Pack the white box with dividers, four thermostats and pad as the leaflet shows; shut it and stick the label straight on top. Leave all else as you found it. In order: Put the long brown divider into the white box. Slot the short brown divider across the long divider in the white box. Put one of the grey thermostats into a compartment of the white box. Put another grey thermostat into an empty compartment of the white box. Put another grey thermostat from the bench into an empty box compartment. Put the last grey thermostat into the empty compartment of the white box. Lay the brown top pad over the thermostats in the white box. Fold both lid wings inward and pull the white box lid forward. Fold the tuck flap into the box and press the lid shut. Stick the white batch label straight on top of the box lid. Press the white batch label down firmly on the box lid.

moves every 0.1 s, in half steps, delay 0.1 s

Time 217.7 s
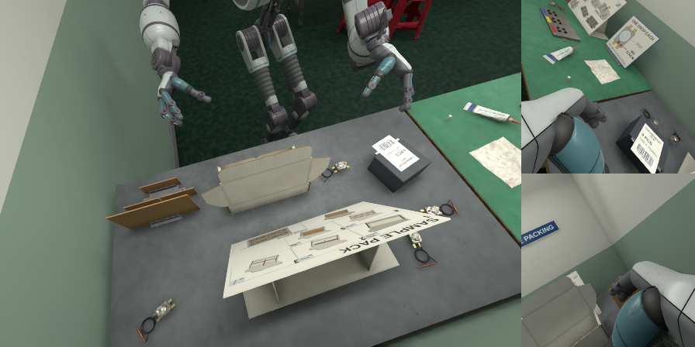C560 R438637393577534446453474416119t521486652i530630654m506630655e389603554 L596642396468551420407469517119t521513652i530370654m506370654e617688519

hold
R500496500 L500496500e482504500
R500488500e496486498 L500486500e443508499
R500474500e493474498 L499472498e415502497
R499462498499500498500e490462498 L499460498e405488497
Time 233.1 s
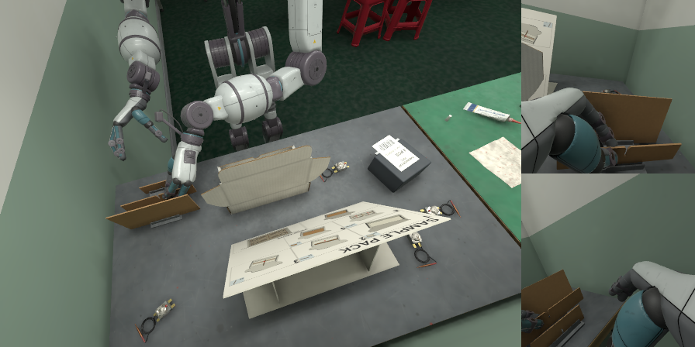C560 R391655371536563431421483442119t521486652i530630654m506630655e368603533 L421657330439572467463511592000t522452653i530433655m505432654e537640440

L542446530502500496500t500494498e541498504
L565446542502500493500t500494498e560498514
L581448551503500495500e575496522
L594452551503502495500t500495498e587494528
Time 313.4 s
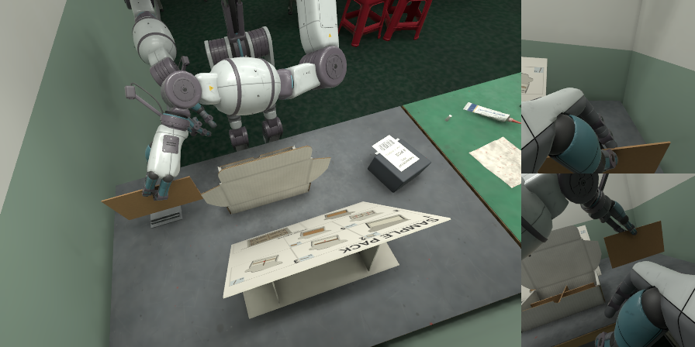C560 R447656387571564471476482404014t522534654i523582655m509555592e370606532 L429626319444576467468516593000t521453653i529435655m505434655e549624415

L591494572461500489500e602526578
L593498571460500490500e604524590
L594504566459500493500e604520598
L596508562459500493500e600514606
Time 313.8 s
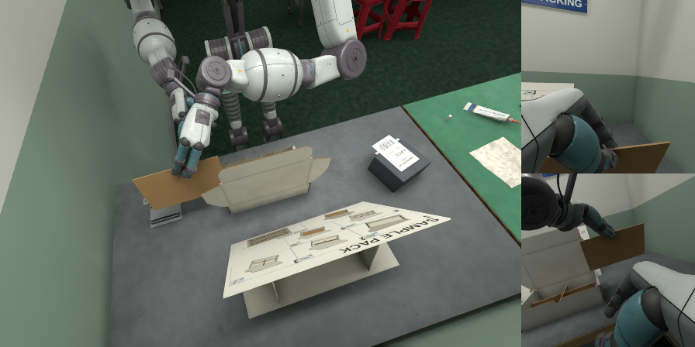C560 R447656387571564471476482404014t522534654i523582655m509555592e370606532 L447625332449568447469543585000t521453653i529435655m505434654e569628431

L598516561461502494500e595510613
L598522558459502493500e589504618
L598530552459500493500e579500619
L597534548458500491500e570492611
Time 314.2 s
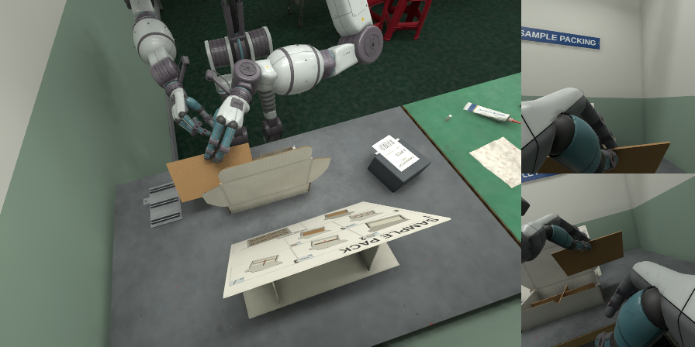C560 R447656387571564470476482404014t522534654i523582655m509555592e370606532 L467627343452553431472566570000t521453653i529435655m505434654e587629454

L593542544460500490500e562488599
L589548539461500489500e557482581
L577546534465500488500e547478557
L565542526471500488500
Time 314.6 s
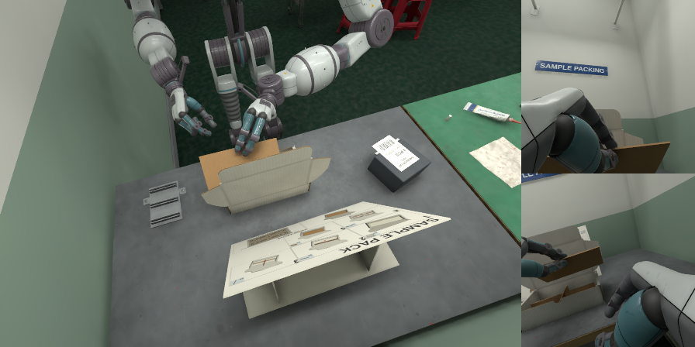C560 R447656388571564471476482404014t522534654i523582655m509555592e370606532 L485634350456537418477583550000t521453653i529435655m505434654e598626470

L546532516479500491500
L529526509486500493500
L513512502
hold
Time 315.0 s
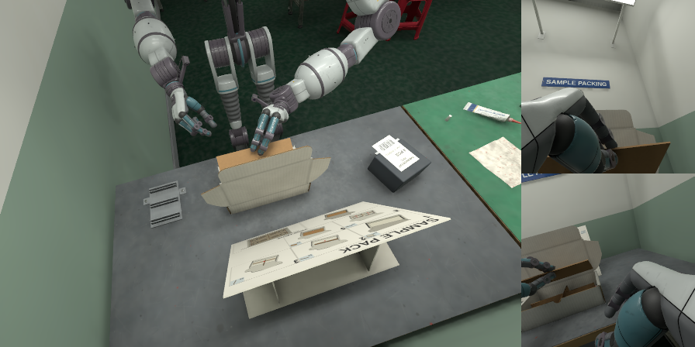C560 R447656387571564470476482404014t522534654i523582655m509555592e371606532 L492639352457530415481589541000t521453653i529435655m505434654e602623473

L500500500
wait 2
L503506497502500499500
L503512495502498499500
L504520489
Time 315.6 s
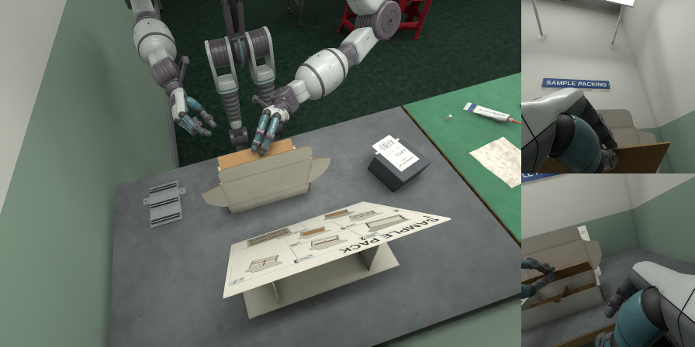C560 R447656388571564470476482404014t522534654i523582655m509555592e371606532 L492640352458531415482589542000t521453653i529435655m505434654e602623473

L502526487503496500500
L504528489
L502526493
L502520496502498499500
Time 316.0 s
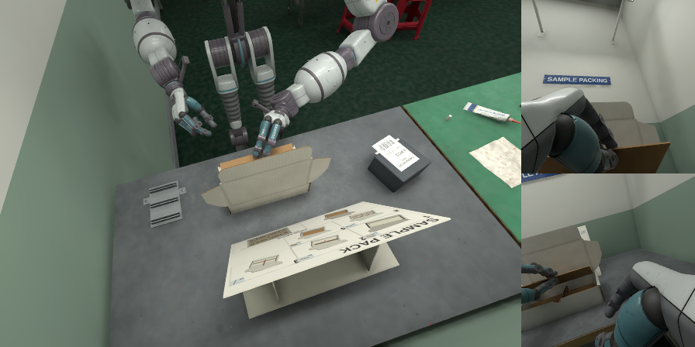C560 R447656387571564470476482404014t522534654i523582655m509555592e371606532 L492645350459532414481589542000t521453653i529435655m505434654e600625472

L500512497
hold
hold
hold
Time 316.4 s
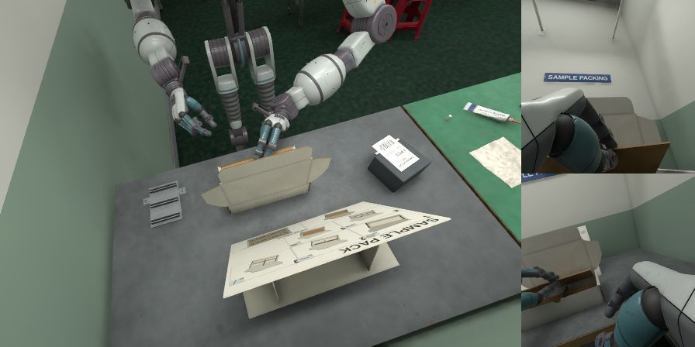C560 R447656387571564470476482404014t522534654i523582655m509555592e371606532 L493647349460533414481588543000t521453653i529435655m505434654e599625472

Rt500499500i499503500m500500501
Rt499489501i500514502m499501514
Rt499472502i500529502m498511538
Rt500463500i502538499m496546556
Rt501464497i505533496m497571546
Rt501476496i507520496m499564524
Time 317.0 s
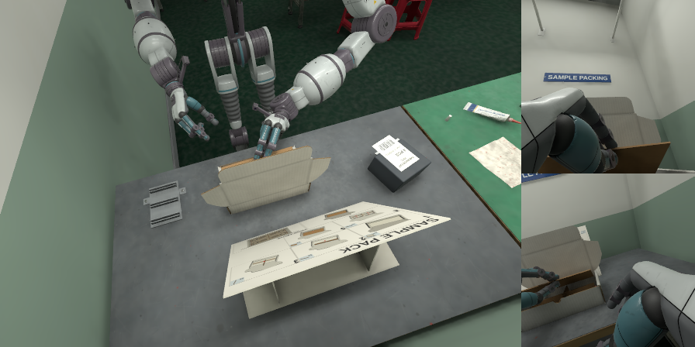C560 R447656387571564470476482404073t521504655i524616656m506578642e371606532 L493647349460533414481588543000t521453653i529435655m505434654e599625472

Ri505509498m501532504
Rm501513500
hold
hold
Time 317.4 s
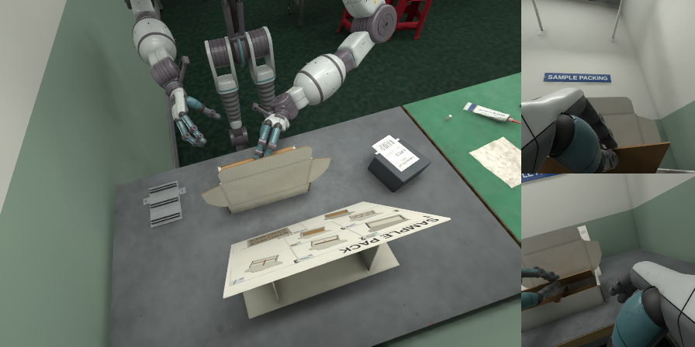C560 R447656387571564470476482404119t521486652i530630653m506628654e371606532 L493647349460533414481588543000t521453653i529435655m505434654e599625472

R504496489t500503501i500493501m500494500 Lt500494498i500504498m501502498
R509490474504500502500t500507502i500489502m500489500 Lt500499500i500501500m500501500
R515478450508500506500t500510502i500487501m500488500 L502502499t500501500i500499500m500499500
R521468429511500509500t500511501i500489500m500490500 L502506499
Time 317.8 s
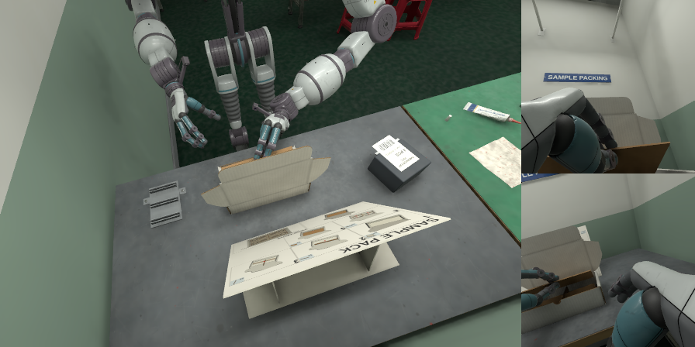C560 R448655384571565472477484404111t522490653i530621655m506622655e374611529 L493647349460533414481588543000t521454653i529434655m506434654e599625472

R525454410512500514500t500511500i500490500m500490500 L502510499t500501500i500499500m500498500
R526442401516498515500t500509499i500491500m500490500 L502512499503502500500i500499500
R521430399516496515500t500509500i500490500m500489500 L498514501507502502500t500505500i500495500m500495500
R516422402516496513500t500509500i500490500m500489500 L498514507511500504500t500507500i500492500m500493500
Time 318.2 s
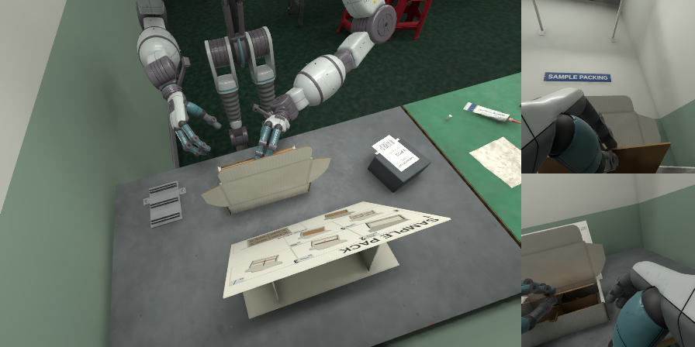C560 R453647369566572477478490403088t522502654i530610655m506611655e383626515 L493648349460533415481588543003t521455653i529433655m505432655e599625472

R508418408515494511500t500510500i500490500m500489500 L496512511518498506500t500506500
R501414412513490509500t500510500i500490500m500489500 L496506514524500506500t500503500
R491418413512484505500t500509500i500489500m500489500 L498502513531500508500e512492514
R482426409511478501500t500510500i500489500m500488500 L498500513535500510500
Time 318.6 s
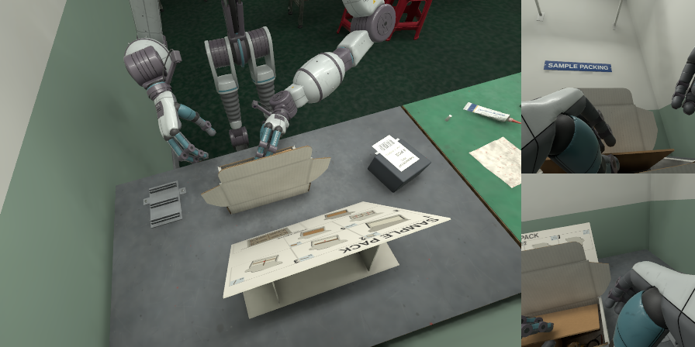C560 R454629349561578489484499401061t522515654i529596655m506596655e379640469 L492651352458543420478581555015t521461653i529425655m505425655e600625475

R473444402506472495500t500510500i500488500m500488500 L498494510536500511500
R468462396504470489500t500510500i500494500m500493500 L496486511535500510500
R467486391501468483500t500510500i500494500m500495500 L504472510535496507500
R467504388500468479500t500511500i500496500m500496500e480474404 L512458508534492505500t500499500e529472472
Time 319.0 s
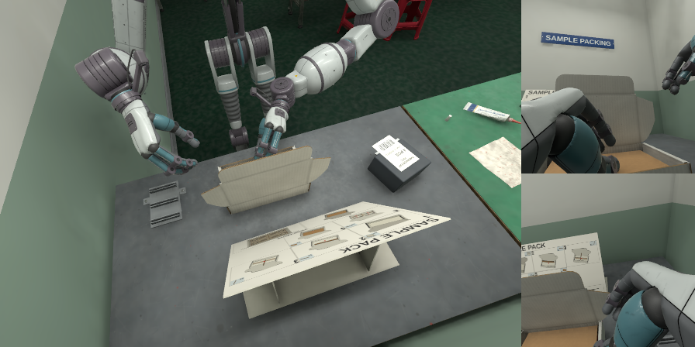C560 R449619330565576505503504400037t522526654i529584655m506584655e368634440 L491650354455558432472563572016t521462653i529425655m505425655e603622476

R471522396499470480500t500502499i500495499m500497499e497482420 L524442500534490502500t500498500e536462459
R477530409499476480500t500501500i500498500m500498500 L539430493534488500500e539454450
R485526434498484486500t500502500 L556422488536488498500e548442448
R492520460499490490500t500503500i500499500 L569422488537488500500e556430449
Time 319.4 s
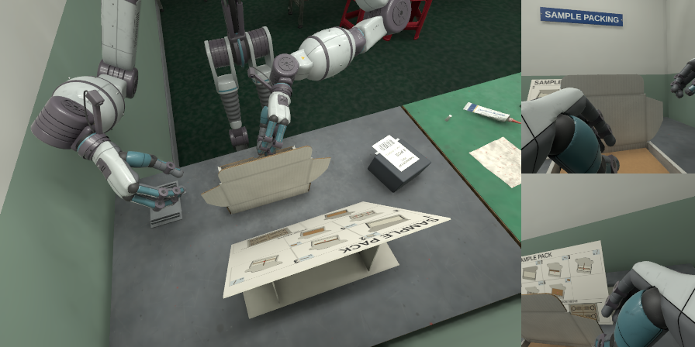C560 R444621311572566519524502403028t522531653i529580655m506581654e368630426 L498639354458572444466545583015t521460653i529425655m505425655e611614467

R496510483t500508498i500496498m500498499 L582426487538492504500e567416458
Rt499502500i500501500m500500499 L590430488538496510500e576402474
R500502500 L599442486536502514500e581390496
Rm500501501 L603450482531504518500e580382516
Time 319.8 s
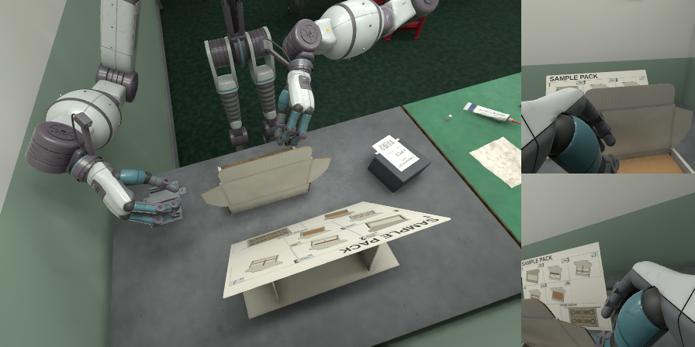C560 R443623307574564522527501404020t522537652i529577654m506579654e369630424 L511627353458581460461524589014t521460653i529425655m505425655e621601462

L608464475527508522500
L611478470521510527500
L612496461511512531500
L607508455502512533500
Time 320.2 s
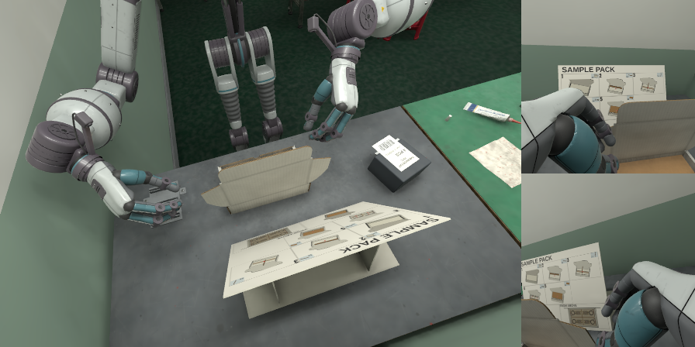C560 R443623307574564521527501404025t521535653i529580655m506580655e369630424 L534619349443580479465500594014t521460653i529425655m505425655e637575470

L591520453495510528500
L576526456491508523500
L549524465490506516500
L533516477491502511500
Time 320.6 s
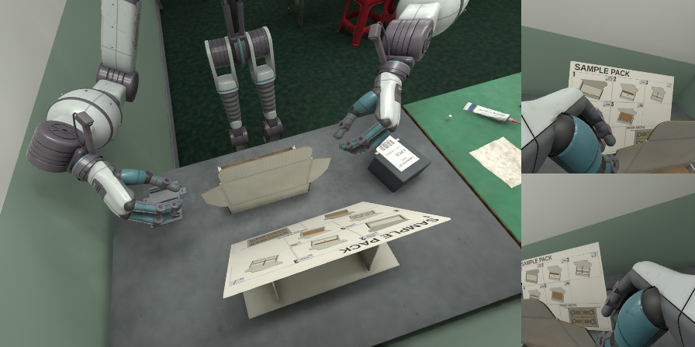C560 R444623307573565521527501404025t521535653i529580655m506580655e369630424 L550622340428567482472497596014t521460653i529425655m505425655e640569474

L514510488i501500500
hold
hold
L500500500500500500500
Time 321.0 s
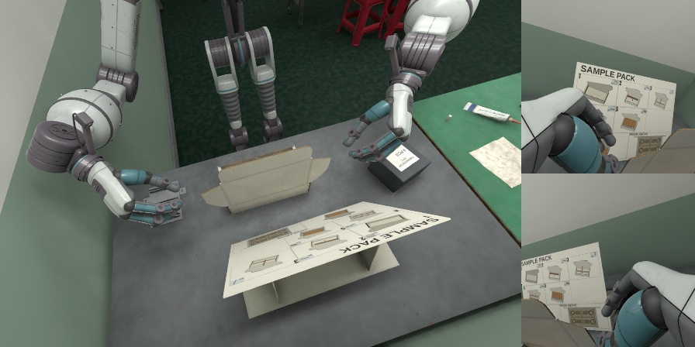C560 R444623307573564521527501404025t521535653i529580655m506580655e369630424 L553624338426564480473499596014t521460653i530425655m505425655e640569474

R500502500
hold
hold
R506504500 L492506499t500503500i500497500m500496500e500500494
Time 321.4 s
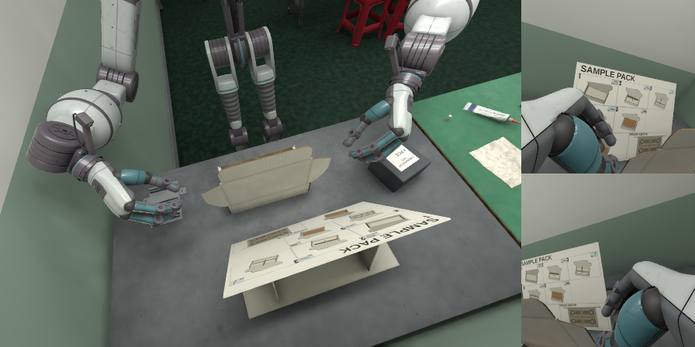C560 R444623307573564521527501404025t521535653i529580655m506580655e369630424 L553624338426564480473499596014t521460653i530425655m505425655e640569474

R513510502 L483514499t500505500i500495500m500495500
R525522505 L470528496
R534528505499500498500 L462534493
R542538509 L454542492
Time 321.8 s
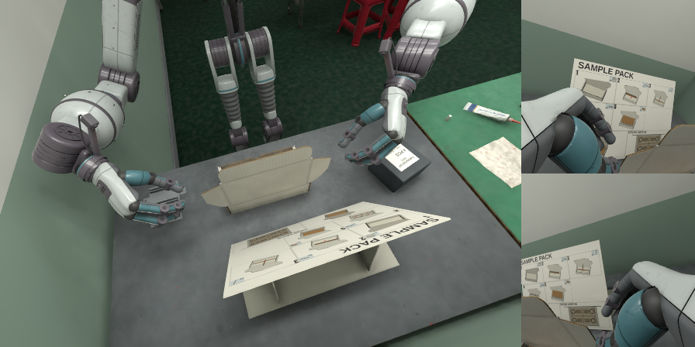C560 R447626308573565521527501404025t521535653i529580655m506580655e371632425 L549627337426564480473499596023t521464653i530420655m505420655e638573471

R545540512 L452542491
R543538510 L458538491
R542534512500500497500 L467530492500500500500
R533530508 L476520494
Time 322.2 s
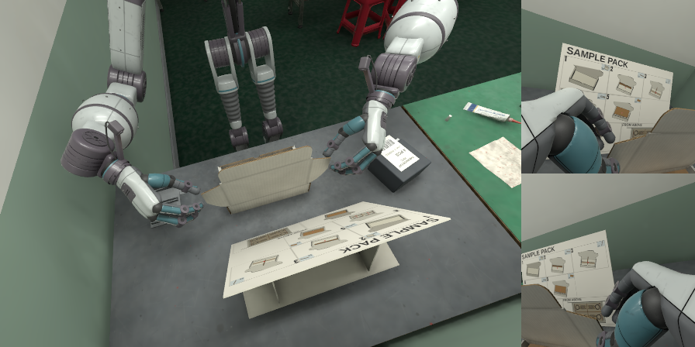C560 R455634310574564521527501404025t521535653i529580655m506580655e376636428 L540635336426564480473499596024t521464653i530420655m505420655e634582468

R528524508 L485514495
R518514506 L493508498
R511508504
R504504502
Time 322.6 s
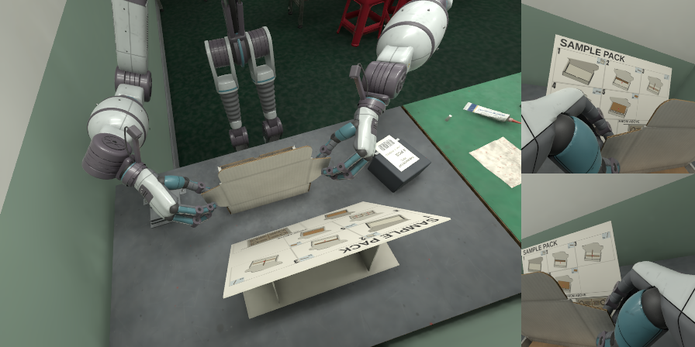C560 R460638311575563521527500404025t521535653i529580655m506580655e379637429 L537637335426564480473499596024t521464653i530420655m505420655e632585467

hold
hold
hold
Rt500505500i500495500m500496500 Lt500496500i500505500m500504500
Rt500506500i500494500m500494500 Lt500495500i500506500m500506500
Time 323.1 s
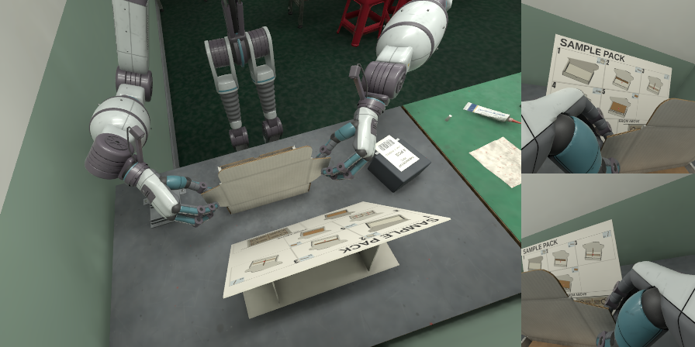C560 R461638311575563521527500404023t521536654i529580655m506580655e379637429 L537637335426564480473499596023t521464653i530421655m505421655e632585467

Rt500506500i500494500 Lt500495500i500506500
Rt500506500i500493500m500494500 Lt500495500i500507500m500506500
Rt500505500i500494500m500494500 Lt500496500i500506500m500506500
Rt500505500i500493500m500494500 Lt500496500i500507499m500506499
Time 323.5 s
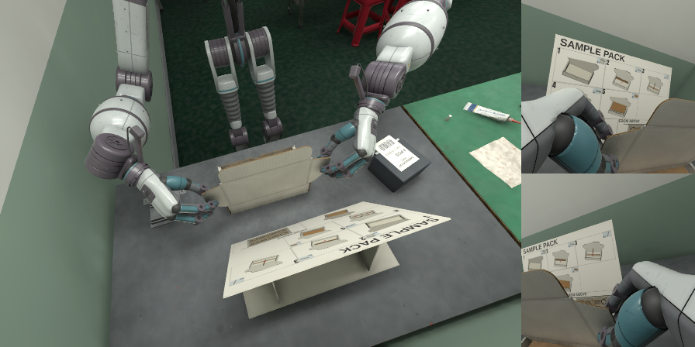C560 R461638311575563521527500404008t521544654i529571655m506572655e379637429 L537637335426564480473499596009t521458653i530429655m505428655e632585467

Rt500505499i500493499m500494499 Lt500496500i500507499m500506499
Rt500505499m500494499 Lt500496500i500504500m501506500
Rt500502499i500498499m500499499 Lt500496500i499500500
Rt501506498i500496498m500499499 Lt500499499i499502499m501500500
